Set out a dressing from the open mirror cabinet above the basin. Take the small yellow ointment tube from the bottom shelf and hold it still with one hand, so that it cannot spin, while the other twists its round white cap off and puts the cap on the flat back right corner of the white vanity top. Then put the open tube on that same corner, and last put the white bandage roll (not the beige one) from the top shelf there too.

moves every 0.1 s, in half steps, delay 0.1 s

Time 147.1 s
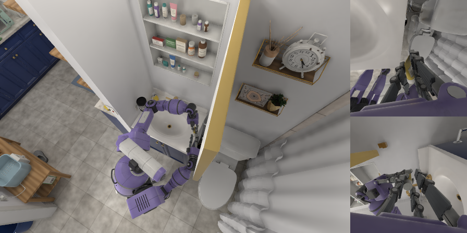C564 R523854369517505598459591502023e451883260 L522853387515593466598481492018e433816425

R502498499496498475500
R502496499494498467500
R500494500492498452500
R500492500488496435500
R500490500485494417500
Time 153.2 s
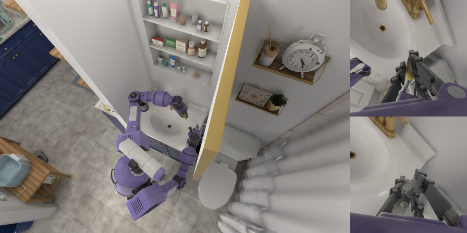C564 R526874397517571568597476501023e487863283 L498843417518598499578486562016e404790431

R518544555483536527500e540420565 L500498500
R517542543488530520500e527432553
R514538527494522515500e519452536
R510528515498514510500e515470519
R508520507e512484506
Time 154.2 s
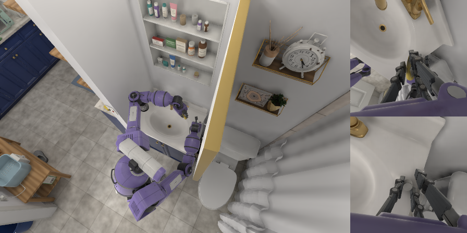C564 R531890412516586549595500470023e498841301 L498843417518598499578487562016e404790431

hold
hold
hold
R500500500501500502519
hold
hold
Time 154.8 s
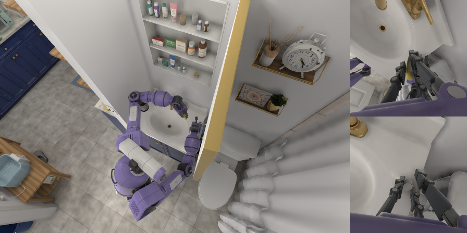C564 R531890412515586549595500470023e499841300 L498843417518598499578487562016e404790431

hold
hold
hold
hold
hold
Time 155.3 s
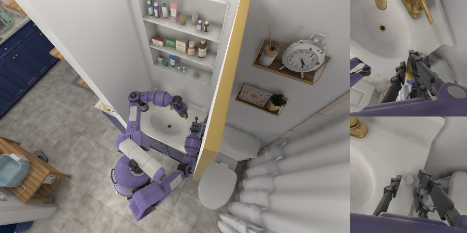C564 R531890412515586550595500470042e499841300 L498843417518598499578487562016e404790431

hold
R499496496
R497492490e514496486
R497486477e526500471
R495480463502498499500e528514455
R496482441507498499500 L504504502501498502500
R500478423513498497500 L511508507501496502500
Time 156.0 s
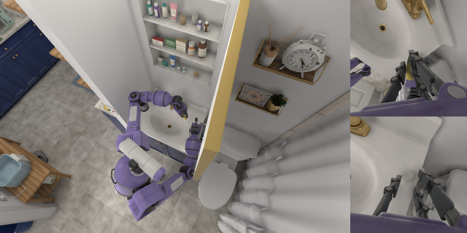C564 R530887407515585550596500470042e503842294 L498843417518598499578487562016e404790431

R504484404517496496500 L521520514503492500500
R507488394522494495500 L534532524506488501500
R508490388526494494500 L546544532507482502500
R508490386526494494500 L557554539508478504500
R508490386526494494500 L561558541508476504500
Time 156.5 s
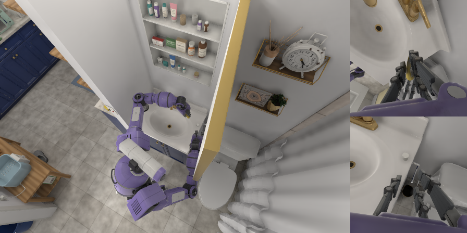C564 R531883381517574565596500474042e506856260 L505850422516599503572486568016e412799431

R509488390526496494500 L562558542510476502500
R508490398523496497500e453520378 L560558542510476502500
R506492413520496496500e452512400 L557558539510478502500
R507494438515496496500e468502426 L551560531508482501500
R505496462510498497500e484496454 L543562524507488502500
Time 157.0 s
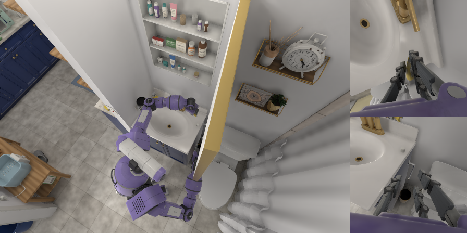C564 R532880352517557580598501478042e496863225 L522866433510599513556484581016e432812427

R503498482 L532564518504492502500
L526562510
L519560505
L517556505
L513546503
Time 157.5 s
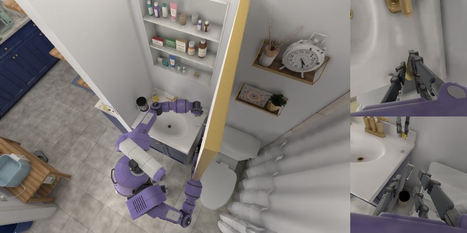C564 R533879347518553583598501479042e494862218 L531883437507598516551482584016e442821421

L508536501
L504524502
L500516500
L500508500
L500506500
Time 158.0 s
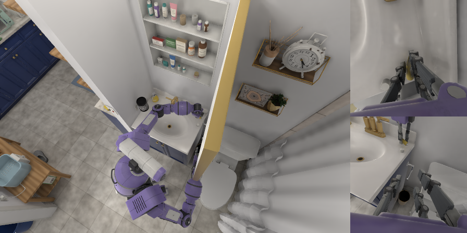C564 R533879347518553583598501479042e494862218 L533892437507598517551482584016e444825419

hold
hold
hold
E500492
E500472
E500449
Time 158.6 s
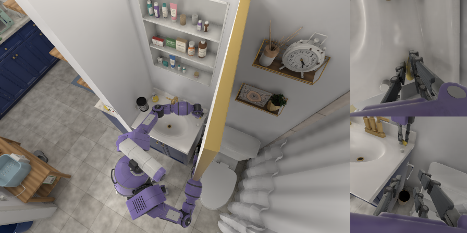C564 R533879347518553583598501479042e494862218 L533892437508598517551482584016e444825419

E500439
E500451
hold
hold
hold
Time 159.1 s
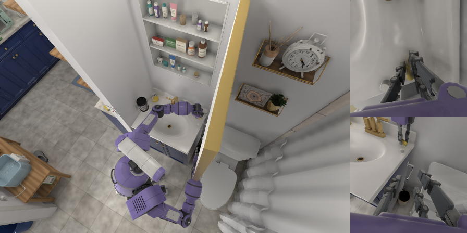C564 R533879347518553583598501479042e494862218 L533892437507598517551482584016e444825419

hold
hold
hold
L500500500500500500528
hold
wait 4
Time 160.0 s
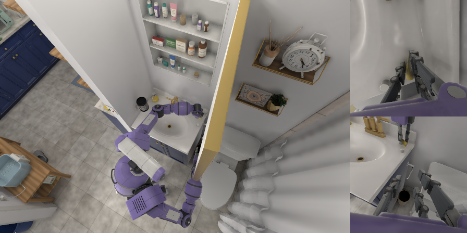C564 R533879347518553583598501479042e494862218 L533892437507598517551482584022e444825419

hold
hold
hold
L500494500
L500486500
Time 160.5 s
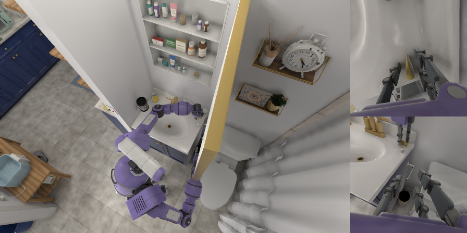C564 R533879347518553583598501479042e494862218 L533892437507598517551482584045e444825419

L500472500
L499458498502502499504
L497436497504510499500
L493418495508520501500
L491402492514530504500
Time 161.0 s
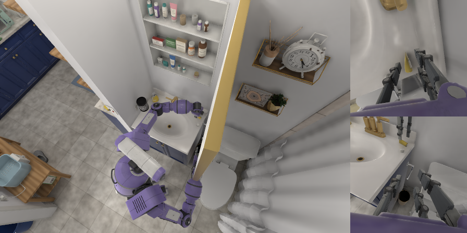C564 R533879347517553583598501479042e494862218 L532880437509598519555479581045e443821421

L486392489519540505500
L484384487522548505500
L483380485525552506500
L484378487525550505500
L487378490524548504500
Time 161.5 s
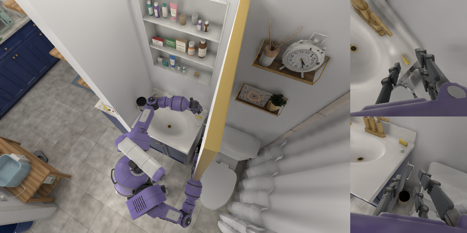C564 R533879347517553583598501479042e494862218 L528849433517593534583468546048e436805427

L489378496521544504500
L487378503520538502500
L490376510520532499500
L493376513520526496500
L495376517520524496500
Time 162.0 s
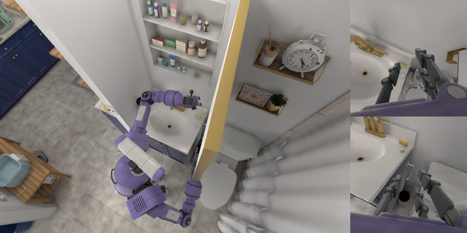C564 R533879347518553583598501479042e494862218 L525815434530585544593464506049e430789430

L494376518519524498500
L494376518519524498500
L494376518519524495500
L493376516519524495500
L493374516520524496500
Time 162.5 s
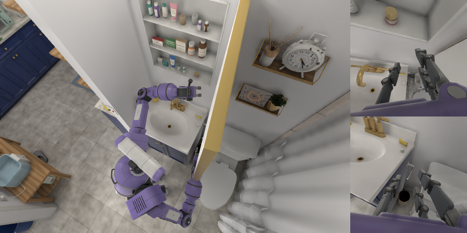C564 R533879347518553583598501479042e494862218 L523781438544575550590462477049e426777429

L495376517520524496500
L495376517519524495500
L494376518519526495500
L493376516520526496500
L491376518520522496500
